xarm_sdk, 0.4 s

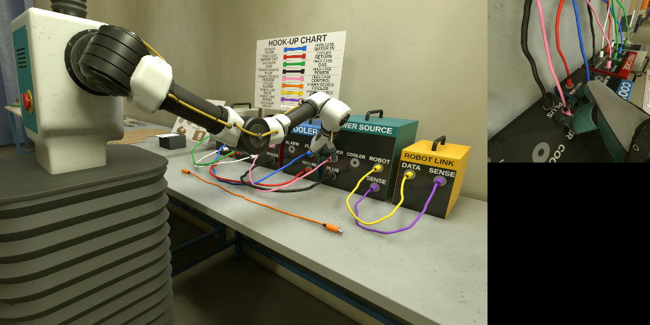R 731 -276 119, 73 -18 -67, -9 94 -34, 3, tips 18 36 124, 16 62 126, 7 45 63, -10 43 56, -22 42 51. Base. Camera -200 -722 377, 70 66 -28, 69 -72 3
arm.set_servo_cartesian([730.7, -276.4, 119.4, -153.0, 41.6, -156.0])
arm.set_gripper_position(22)
arm.move_thumb(17.5, 36.0, 123.9)
arm.move_index(16.2, 61.6, 125.6)
arm.move_middle(6.7, 45.4, 62.6)
arm.move_ring(-9.9, 43.2, 56.2)
arm.move_little(-21.7, 41.5, 50.9)
base.move(0.0, 0.0, 0.0)

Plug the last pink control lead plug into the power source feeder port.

arm.set_servo_cartesian([743.6, -279.1, 123.7, -152.6, 42.1, -155.9])
arm.set_gripper_position(0)
arm.move_thumb(18.2, 69.3, 107.1)
arm.move_index(22.4, 25.4, 106.5)
arm.move_middle(6.7, 45.4, 62.7)
arm.move_ring(-10.0, 43.2, 56.0)
arm.move_little(-21.3, 41.5, 51.1)
base.move(0.1, 0.0, 0.0)
